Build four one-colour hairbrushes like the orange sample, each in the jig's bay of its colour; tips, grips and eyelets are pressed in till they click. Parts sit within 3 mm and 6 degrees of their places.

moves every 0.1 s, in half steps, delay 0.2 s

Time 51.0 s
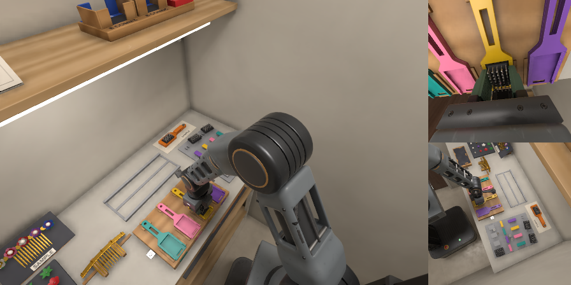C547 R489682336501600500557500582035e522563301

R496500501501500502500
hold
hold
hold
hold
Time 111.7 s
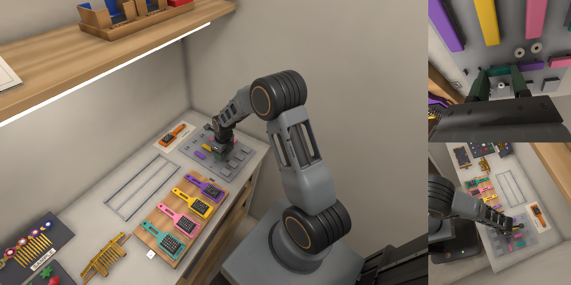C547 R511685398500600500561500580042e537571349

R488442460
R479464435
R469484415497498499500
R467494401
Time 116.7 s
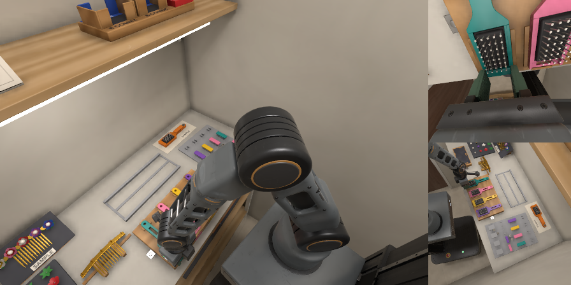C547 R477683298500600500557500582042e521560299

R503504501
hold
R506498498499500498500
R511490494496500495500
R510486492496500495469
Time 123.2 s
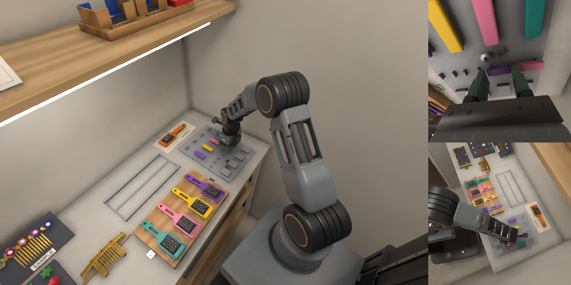C547 R519685409500600500562500579045e541574354

hold
R500504500500500500460
R501504502500500500460
R503504501498500501460
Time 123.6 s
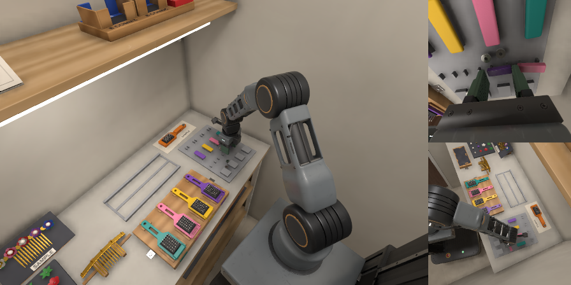C547 R519686409500600500562500579045e541574354

hold
R500502500500500500490
R500502500500500500490
R500502500500500500490
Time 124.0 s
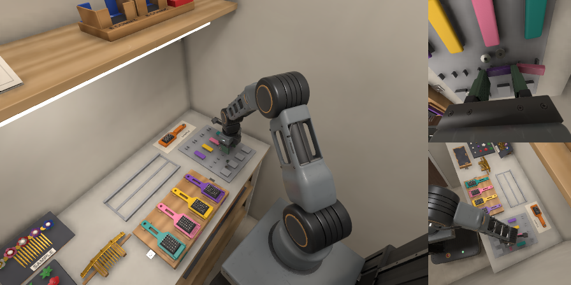C547 R519686409500600500562500579042e541574355

hold
hold
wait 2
R500494500
R502480499
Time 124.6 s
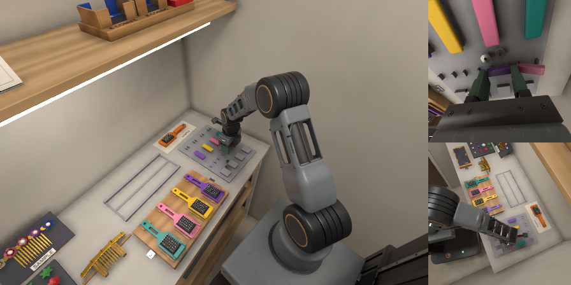C547 R519686409500600500562500579042e541574354

R501456496
R499438485
R494442466
R492460441500498500500
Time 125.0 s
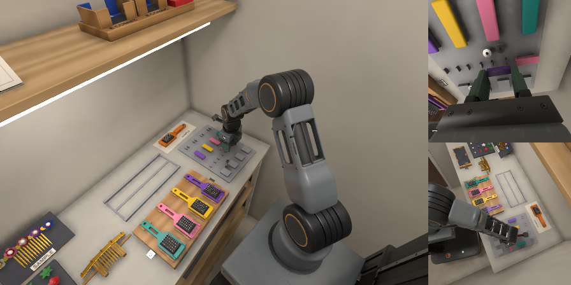C547 R519679408500600501562500579042e542572352

R488480419
R485494405498496501500
R485500399
R484500397
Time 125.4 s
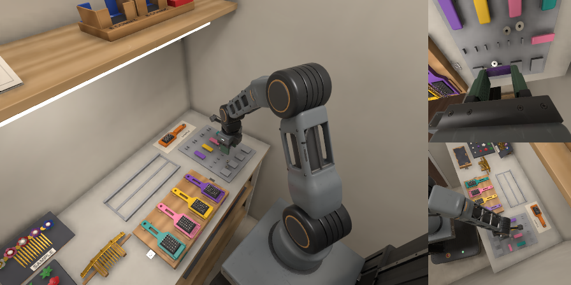C547 R517672394500600501561499579042e544563341

R484500397500498500500
R484502395500496500500
R484502397498496501500
R486500401
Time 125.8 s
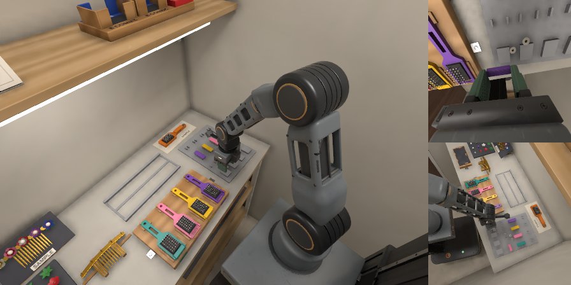C547 R514672372500600501559499581042e544556329

R486504409498498501500
R489510421
R492518448498498501500
R494526472
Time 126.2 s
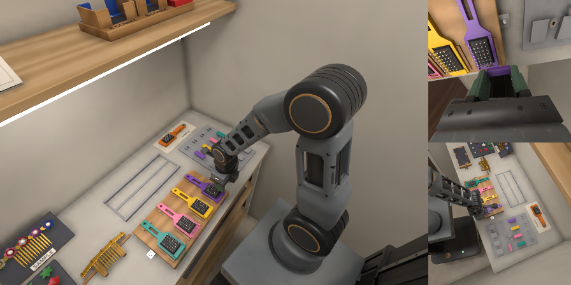C547 R511672351500600501558500582042e545553318

R497528491
R499526498
R500516500
R500508500
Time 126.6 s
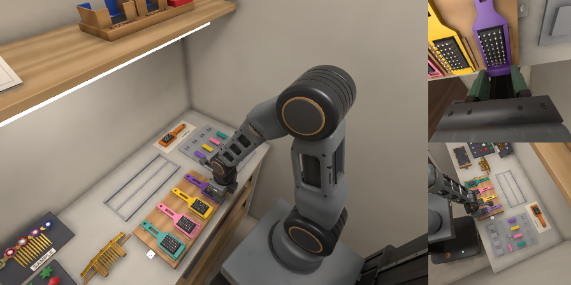C547 R510678346500600500557500582042e542553318

hold
hold
hold
R500504500
R500506500498500501500
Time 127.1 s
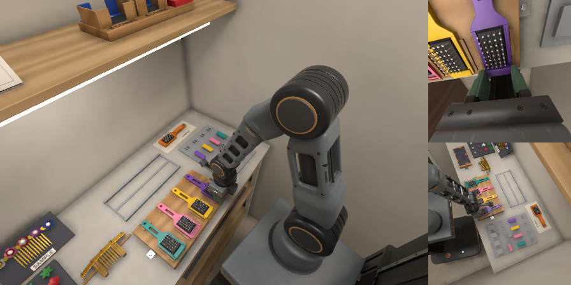C547 R510679346500600500557500582042e540554320

R500508500496500501500
R500506500497500503500
R501504502
hold
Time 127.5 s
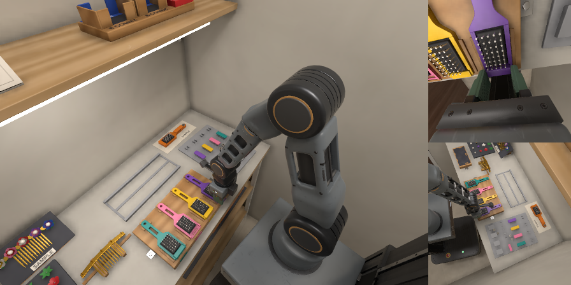C547 R510681346499600498557502582042e539555321

R501502502501500497500
R500504500505500496500
R499504498
R499504498
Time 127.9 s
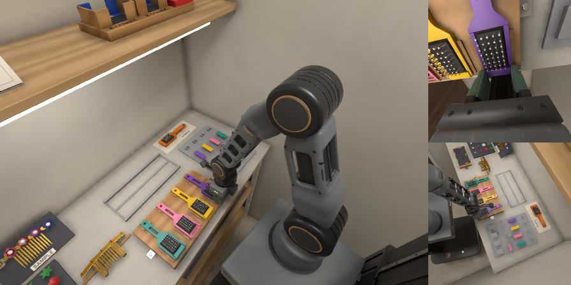C547 R510681346499600499557502582042e539555322

hold
R498502501
R496500501
hold
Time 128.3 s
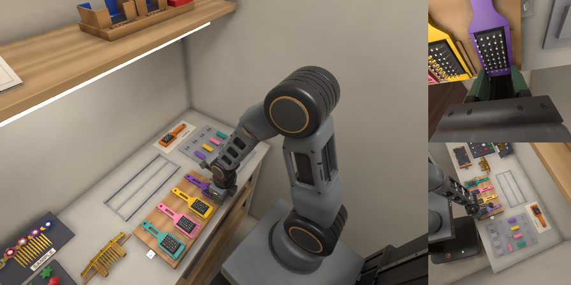C547 R510682346500600500557500582042e538555322

R499502503
R501504502
hold
R500504500
hold
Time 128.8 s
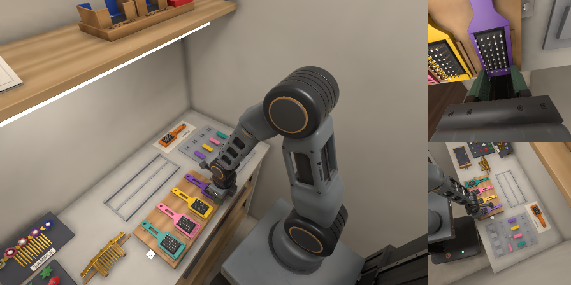C547 R510682346500600500557500582042e538556322

hold
R500504500500500500510
R500504500500500500509
hold
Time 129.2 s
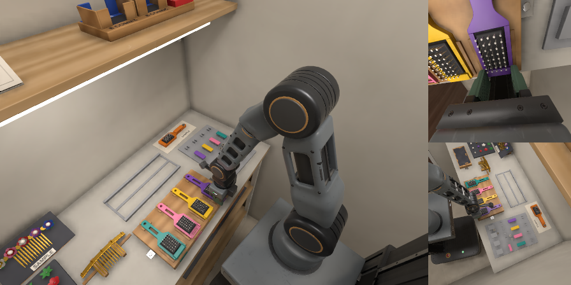C547 R510682346500600500557500582042e538556322

hold
R503498497499500498500
R511490494497500497500
R511486494497500497500
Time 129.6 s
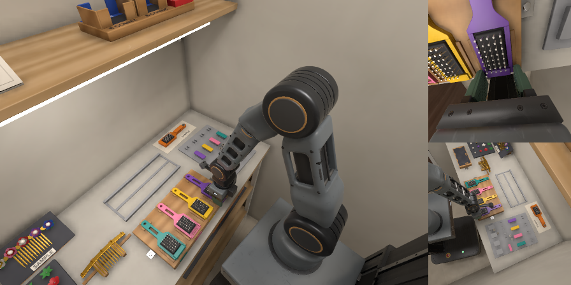C547 R510683346500600500557500582051e538556322

R505492496
R501498497499500498500
R500500500
R500500500500500500469
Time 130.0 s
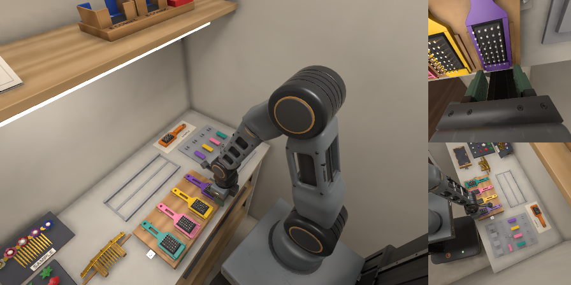C547 R512681345502600499557500582051e540555321

hold
hold
hold
hold
hold
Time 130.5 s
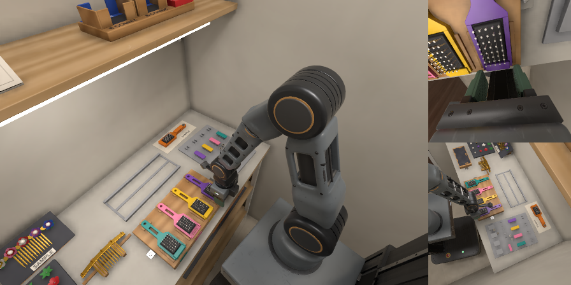C547 R512681345502600498557500582048e539555321

hold
hold
hold
hold
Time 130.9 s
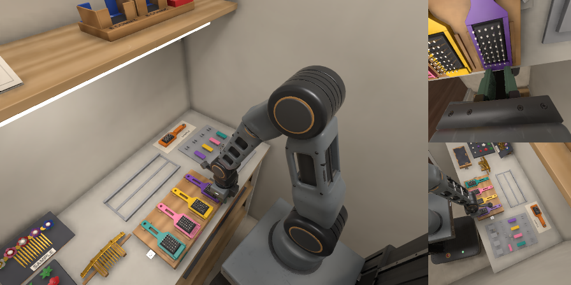C547 R512681345502600498557500582020e539555321

R500502500
R500508500
R500514500
R500520500
R500524500
R500530500
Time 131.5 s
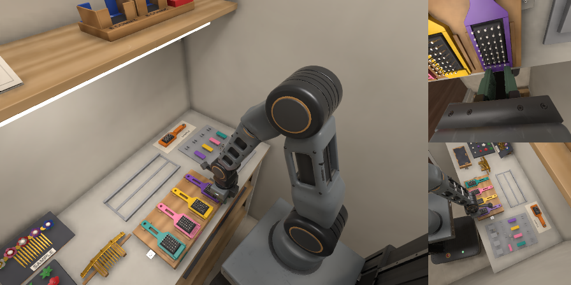C547 R512682345502600499557500582020e539555321

R498530501
hold
hold
R500520500
R501508502497500497527
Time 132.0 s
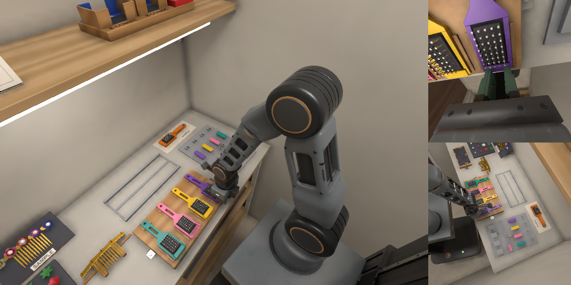C547 R512682345501600500557500582020e538555322

R499480504
R502450512
R510442533
R515456558502502499500
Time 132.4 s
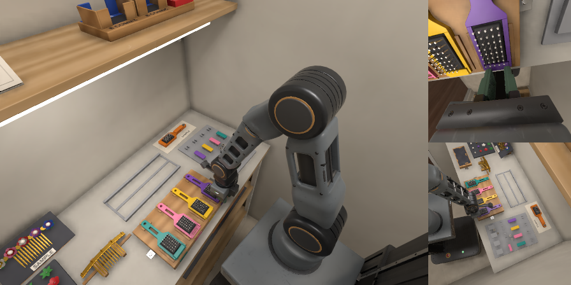C547 R512679345501600498557500582020e540555320

R517480583
R520494597500502500500
R522500603500502500500
R522500603502504499500
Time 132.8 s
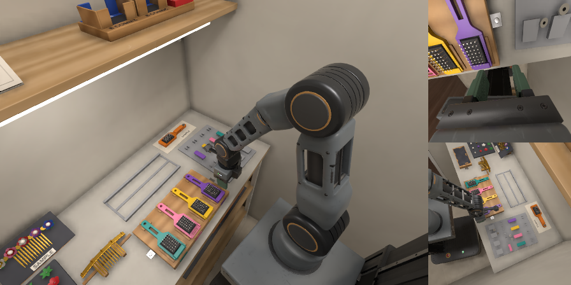C547 R515671359501600499558500582047e546553319

R522500603
R523502604502502499500
R523502604503502501500
R523500604
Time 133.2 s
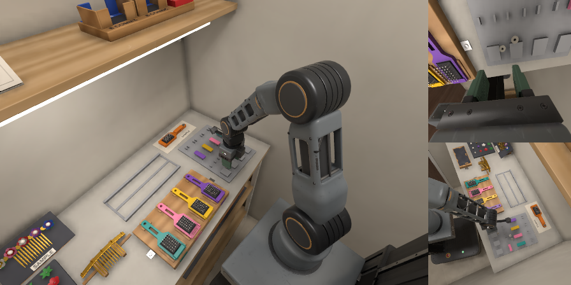C547 R520671381501600499559500580047e546557331

R523500604502502499500
R521502601502504499500
R519506593
R517514581501502502500
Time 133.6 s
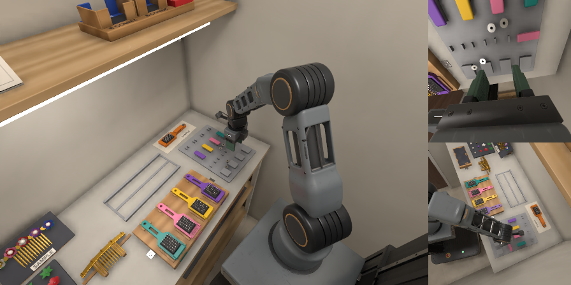C547 R525671404501600499561500579047e546563343

R511528554
R506538530
R502540512
R499538504
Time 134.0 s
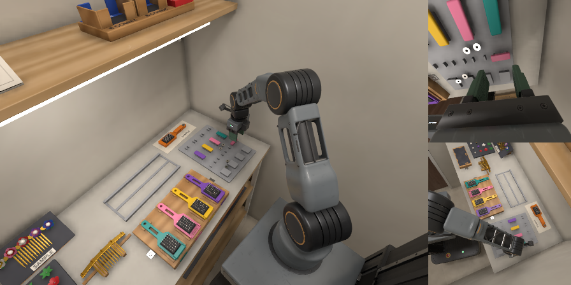C547 R528675418500600499562501579047e547572354

R500526500
R499514498
hold
hold
